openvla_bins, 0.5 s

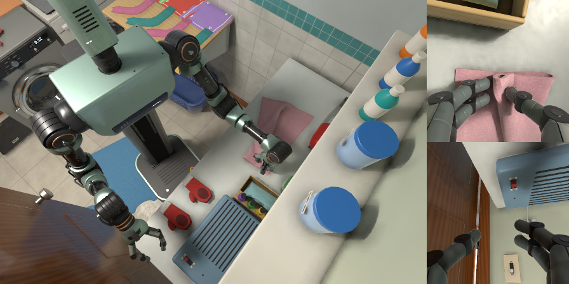R -207 386 857, 49 78 38, 76 -60 24, 45, tips 0 -32 145, 12 31 146, -12 30 146. L 236 104 1186, -12 27 95, -83 -56 6, 21, tips 0 20 145, 12 -19 146, -12 -18 146. Base. Camera 2033, 0 -37 -93

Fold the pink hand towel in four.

128 128 128 128 128 128 92 128 128 128 128 128 128 128 128 128 129 129 128 127 129 128 72 128 131 128 128 125 128 128 124 128 128 128 128
